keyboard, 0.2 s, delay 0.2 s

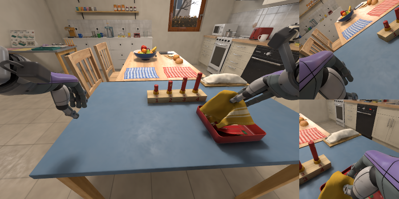R 273 190 271, -35 86 38, 80 6 60, 0, tips 16 42 122, 22 56 125, 4 56 125, -13 52 122. L -205 192 228, -1 100 9, 6 9 -99, 25, tips 15 -27 124, 21 -67 125, 4 -67 125, -12 -67 122. Base. Camera 335, 0 57 82, 100 0 0

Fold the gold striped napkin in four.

R> d11 f11 w9 k3 e2 j1
